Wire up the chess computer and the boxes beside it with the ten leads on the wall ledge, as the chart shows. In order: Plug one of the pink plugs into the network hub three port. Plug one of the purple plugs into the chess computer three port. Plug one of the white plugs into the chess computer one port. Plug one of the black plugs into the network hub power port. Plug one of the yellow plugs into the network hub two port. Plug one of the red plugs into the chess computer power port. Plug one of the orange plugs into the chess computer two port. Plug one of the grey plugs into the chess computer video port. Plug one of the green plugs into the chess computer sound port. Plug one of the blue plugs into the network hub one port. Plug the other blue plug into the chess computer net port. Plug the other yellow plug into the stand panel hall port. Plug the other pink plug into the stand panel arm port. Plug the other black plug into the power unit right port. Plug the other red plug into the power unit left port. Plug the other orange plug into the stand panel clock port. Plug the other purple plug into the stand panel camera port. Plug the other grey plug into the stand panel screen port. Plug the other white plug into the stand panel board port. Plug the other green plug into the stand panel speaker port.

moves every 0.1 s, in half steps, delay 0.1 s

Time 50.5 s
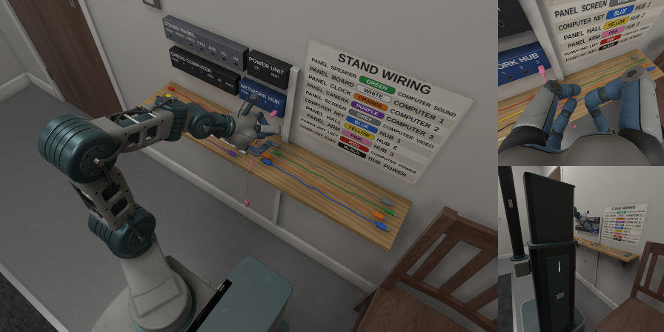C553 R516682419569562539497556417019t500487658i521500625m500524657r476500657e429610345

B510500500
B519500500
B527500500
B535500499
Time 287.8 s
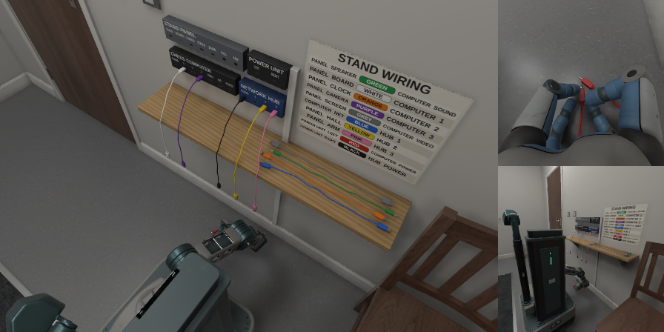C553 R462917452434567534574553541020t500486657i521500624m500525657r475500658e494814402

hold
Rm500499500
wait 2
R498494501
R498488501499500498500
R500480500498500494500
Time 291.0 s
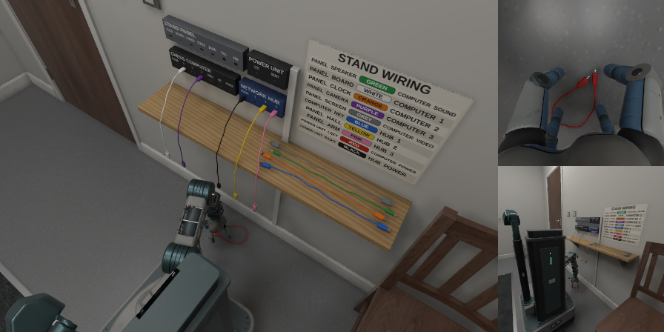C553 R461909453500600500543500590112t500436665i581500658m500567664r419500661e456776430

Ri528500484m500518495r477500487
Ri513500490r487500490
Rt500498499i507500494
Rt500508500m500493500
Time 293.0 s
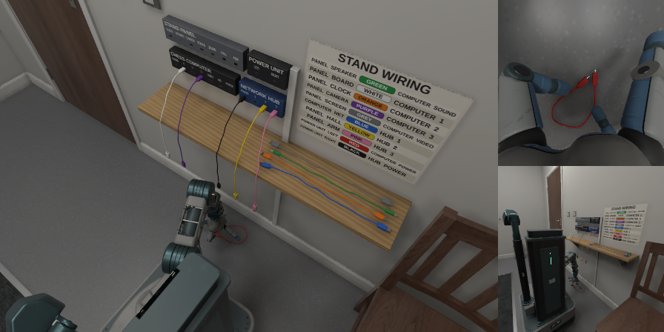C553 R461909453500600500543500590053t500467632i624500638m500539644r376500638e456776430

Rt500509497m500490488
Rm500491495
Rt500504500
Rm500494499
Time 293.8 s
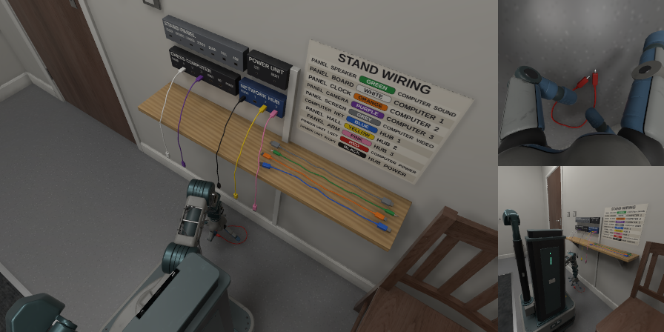C553 R461909453500600500543500590023t500480626i622500639m500522626r377500639e456776430

Rt500499501i501500500m500499502
Ri501500499r499500499
hold
hold
R500510500
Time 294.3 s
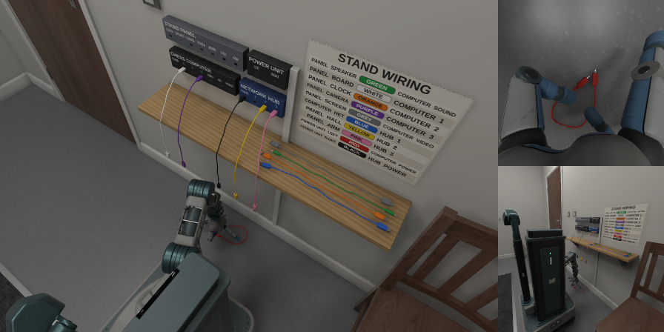C553 R461909453500600500543500590023t500479627i624500638m500521628r376500638e456776430

R500522500
R500538500
R501548502
R500550500
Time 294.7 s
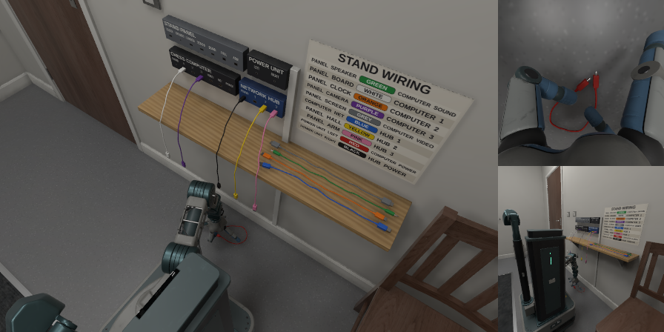C553 R461915453500600500543500590023t500479627i624500638m500521628r376500638e456783431

R500546503
R500536503
R500524500
R500516500
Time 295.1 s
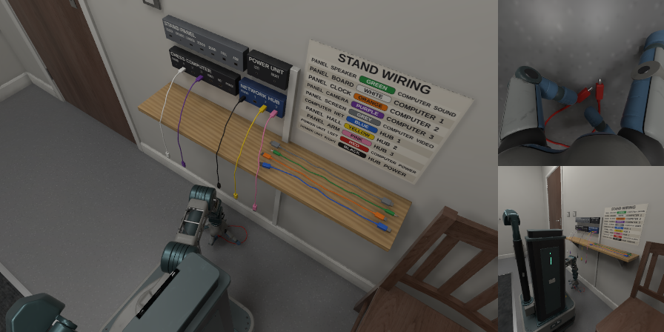C553 R461924454500600500543500590023t500479627i624500638m500521628r376500638e456790432

R500512500
R502512499i501500499r501500501
R503514497i501500499
R503516497i501500499r502500502
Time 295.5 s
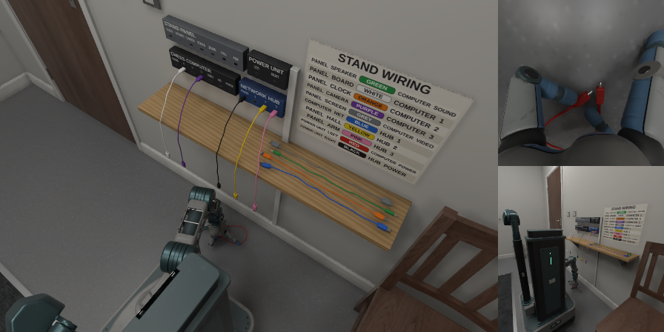C553 R461926454501600500543500590023t500479627i625500637m500521628r375500637e455792432

hold
Ri499500501r503500502
hold
R502514499501498504500i498500502r503500503
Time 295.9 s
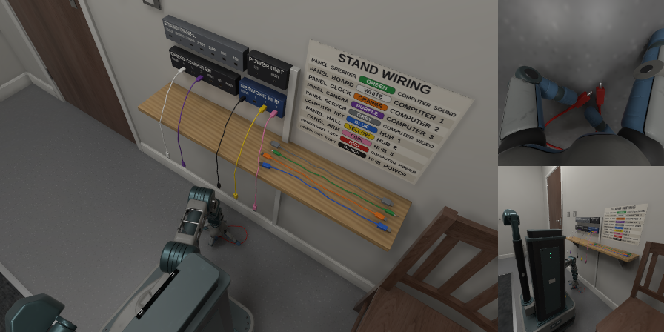C553 R461926454502600500543500590023t500479627i627500635m500521628r374500636e455792432

Ri497500503r504500503
Ri496500503r504500504
R503516497i496500504r505500504
R503518497i493500506r505500505
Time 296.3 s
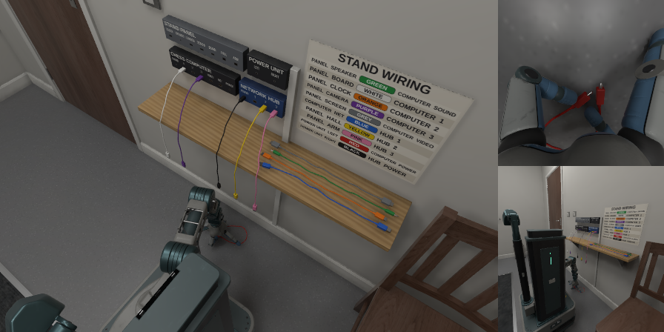C553 R461926454502600500543499590023t500479627i628500634m500521628r374500636e455793432

R503520497i494500505
R503524497i492500507r506500506
R505526496i491500508
R506528495i490500509r508500507
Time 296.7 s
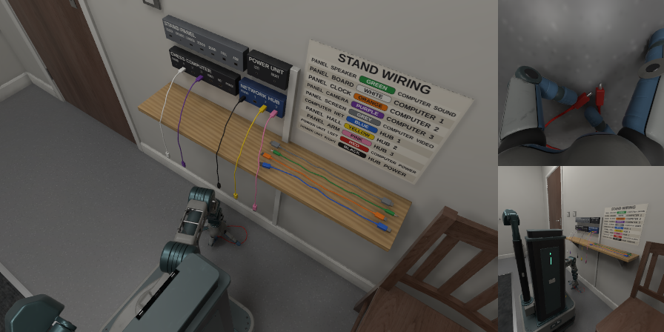C553 R461927454500600501543499590023t500479627i628500634m500521628r372500634e456793432

Ri490500509
Ri489500510r510500510
Rr510500509
Ri488500511r510500510
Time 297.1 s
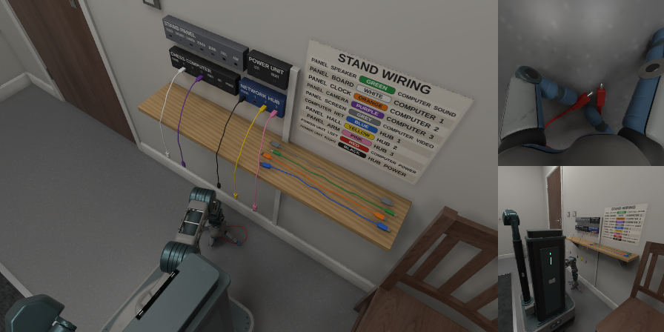C553 R461927454501600501543499590023t500479627i628500633m500521628r372500634e455793432

Rt500505500i492500508m500495500r509500508
Ri494500506r505500505
Rt500505500i495500505m500495500r504500504
Rt500505500m500495500
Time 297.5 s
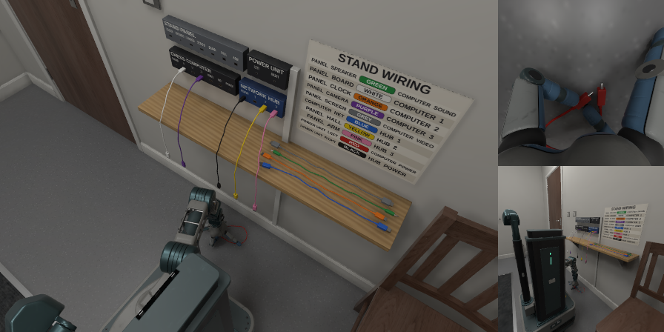C553 R461927454501600500543499590014t500483627i629500633m500517628r372500634e455793432

Rt500505500m500495500r504500504
Rt500501500m500497500
Rt500501499i494500506m500497498r505500505
Rt500503497i493500507m500495496r507500507
Rt500503498
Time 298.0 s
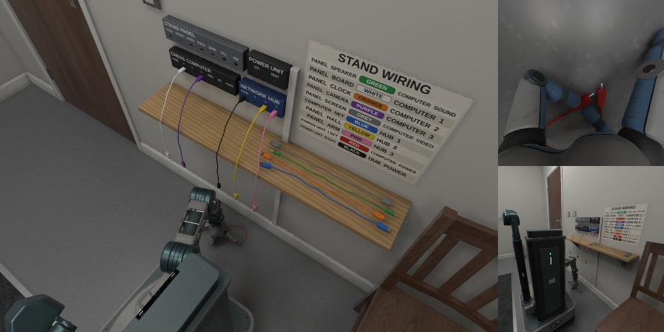C553 R461927454501600500543499590008t500487628i629500633m500513628r372500634e455793432

hold
Rm500496497
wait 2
R500516497
R500508497
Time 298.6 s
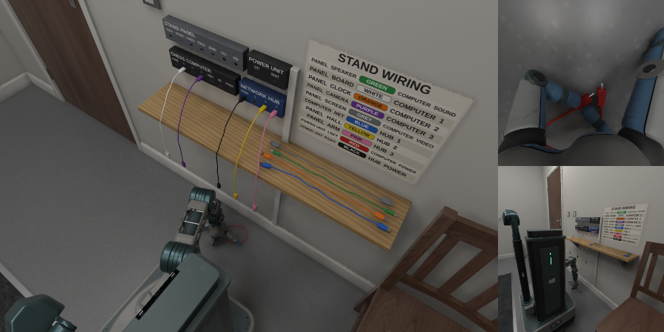C553 R461927454501600500543499590008t500487628i629500633m500513628r372500635e455793432

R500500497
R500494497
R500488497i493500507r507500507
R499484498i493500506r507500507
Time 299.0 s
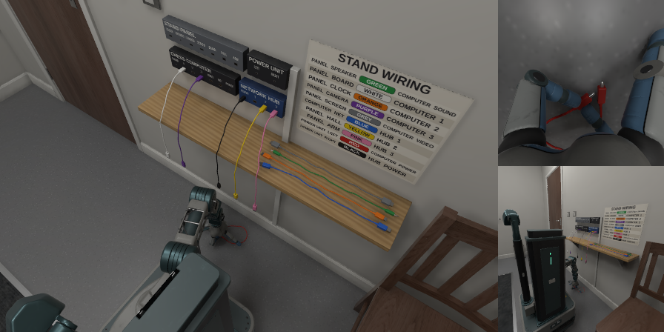C553 R461925453500600500543500590008t500487628i624500638m500513628r377500639e456791432

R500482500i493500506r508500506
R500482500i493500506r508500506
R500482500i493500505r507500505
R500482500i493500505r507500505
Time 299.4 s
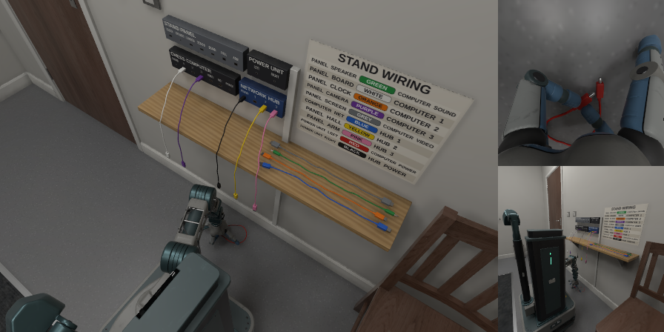C553 R461921453500600500542500591006t500487627i616500645m500513628r386500646e456787432

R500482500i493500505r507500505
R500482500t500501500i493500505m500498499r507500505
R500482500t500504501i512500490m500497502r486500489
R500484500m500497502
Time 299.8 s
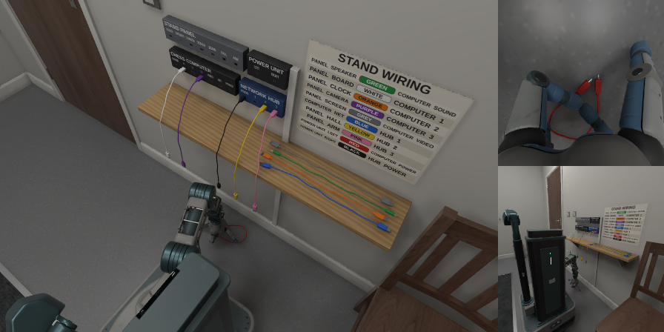C553 R461917453500600500542500591000t500490627i611500648m500509626r390500649e456783431

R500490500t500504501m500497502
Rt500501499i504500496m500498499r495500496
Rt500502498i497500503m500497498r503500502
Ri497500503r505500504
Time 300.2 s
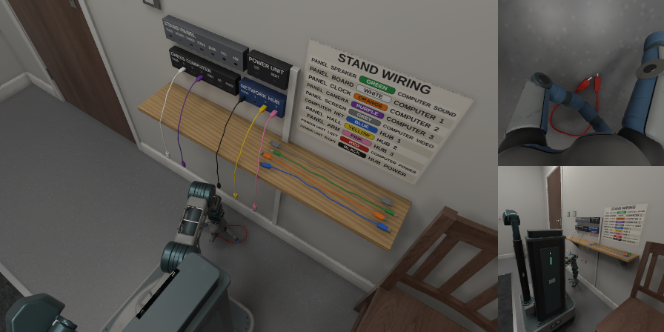C553 R461916453500600500542500591000t500492628i622500639m500507628r378500640e456782431

Ri496500504r506500505
R500500500t500500502m500499502
Rt500486517i499500500m500514518r500500501
Rt500457531i503500497m500547532r496500497
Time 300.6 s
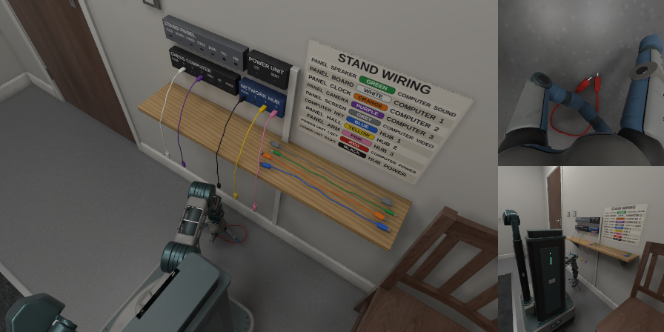C553 R461916453500600500542500591000t500491630i619500643m500508630r383500644e456782431

Rt500431528i505500496m500568529r494500495
Rt500438513i505500496m500564514r495500495
Rt500460499m500543500
Rt500481495m500523496
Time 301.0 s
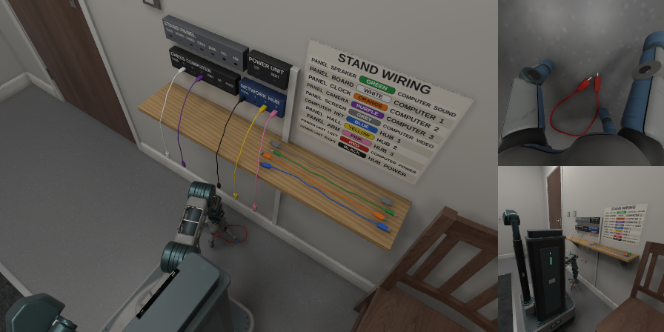C553 R461916453500600500542500591145t500416661i624500638m500580661r377500639e456782431

Rt500491497m500513496
hold
Rt500509499m500492498
Rt500512500m500489500
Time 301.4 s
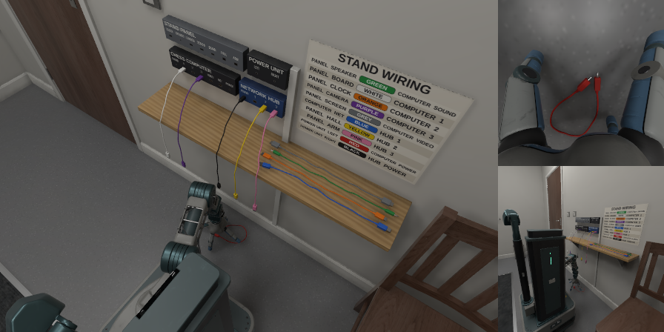C553 R461916453500600500542500591160t500410658i624500638m500590658r376500639e456782431

Rt500510499m500489499
Rt500511500m500489500
Rt500511500m500489500
Rt500512500m500488500
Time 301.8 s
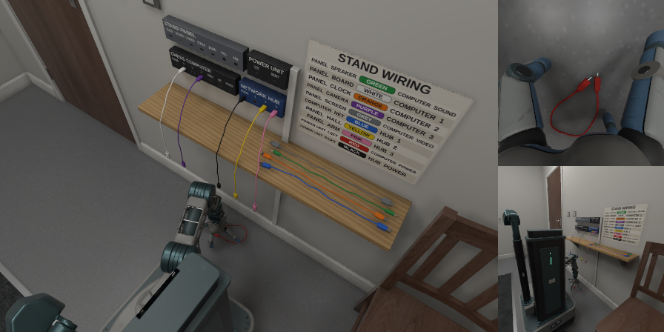C553 R461916453500600500542500591130t500426658i624500638m500575658r376500639e456782431

Rt500511500m500489500
Rt500511500m500489500
Rt500511500m500489500
Rt500511500m500488500
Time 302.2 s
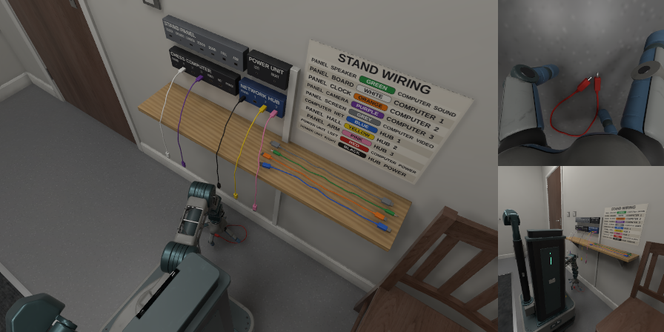C553 R461916453500600500542500591102t500440658i624500638m500561658r376500639e456782431

Rt500512500m500488500
Rt500512500m500488500
Rt500512500m500488500
Rt500513500m500488500
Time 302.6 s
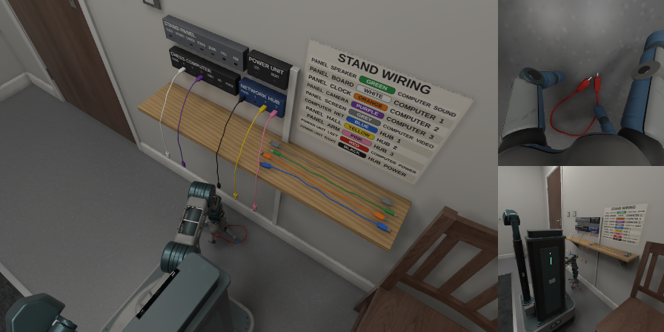C553 R461916453500600500542500591073t500455658i624500638m500547658r376500639e456782431

Rt500513500m500487500
Rt500513500m500487500
Rt500513500m500487500
Rt500513500m500487500
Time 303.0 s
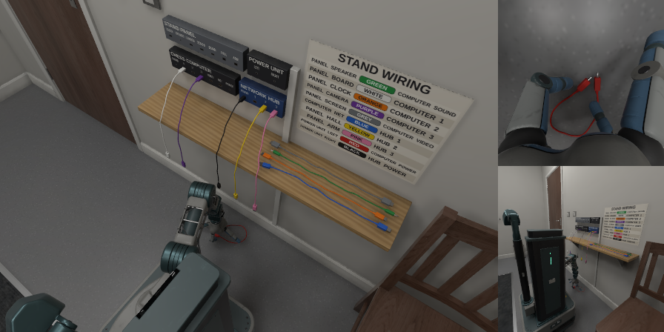C553 R461916453500600500542500591041t500472658i624500638m500532658r376500639e456782431

Rt500506499m500488499
Rt500505499m500494499
hold
Rt500507497i498500502m500492496r501500501
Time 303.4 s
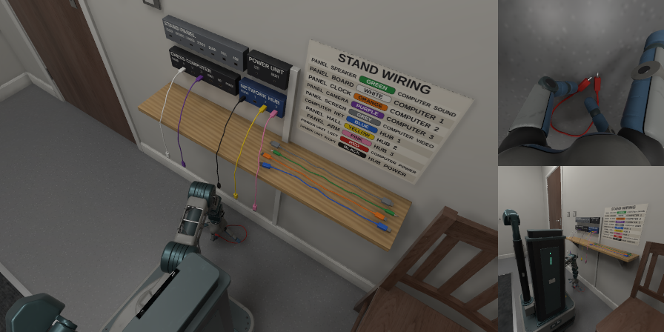C553 R461916453500600500542500591023t500480657i624500638m500522657r376500639e456782431

Rt500501499i499500500m500497499r500500499
Rt500505498i498500502m500490496r502500502
Rt500508496i495500504m500485493r506500505
Rt500510495i493500506m500484492r507500506
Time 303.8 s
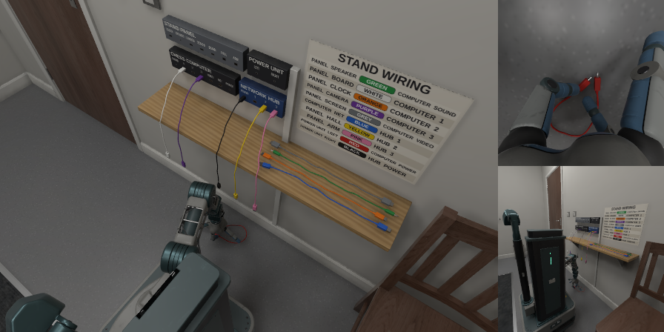C553 R461916453500600500542500591006t500487654i622500640m500512653r379500640e456782431

Rt500494503i502500498m500508504r497500498
Rm500513507
hold
hold
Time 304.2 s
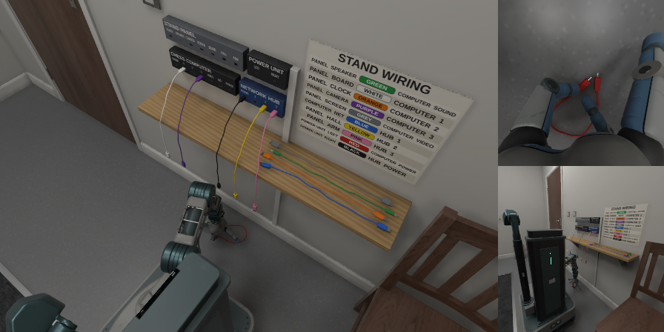C553 R461916453500600500542500591017t500482657i623500639m500517656r377500639e456782431

R497506500500496500500i501500499
R494514499500494500500
R493520501500492500500
R494520499500494500500
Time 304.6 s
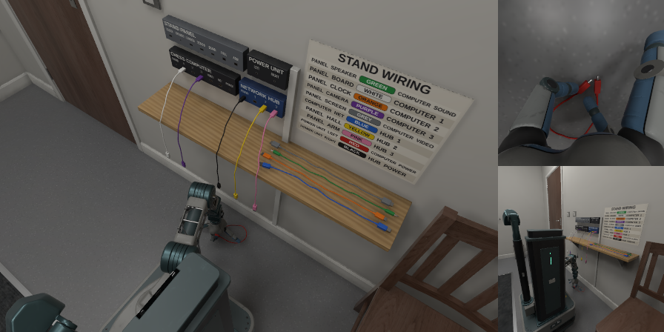C553 R460918453500600500539500592019t500481657i624500638m500519657r376500638e455785432

R497516500
R500512500
R500510500
R500512500
Rt500500501
Rt500499501
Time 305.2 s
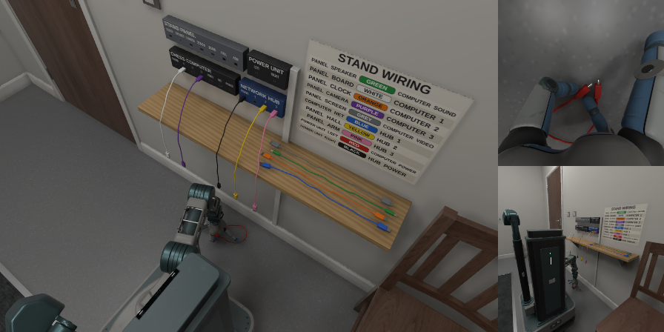C553 R460920453500600500538500593019t500481657i624500638m500518657r376500638e455786432

Rt500502499i498500502m500496498r501500501
Rt500505497i493500506m500491496r505500504
Rt500508496m500487494r507500506
R501506502t500514493i493500505m500479488r507500506
R503498503t500520489i493500505m500474481r507500505
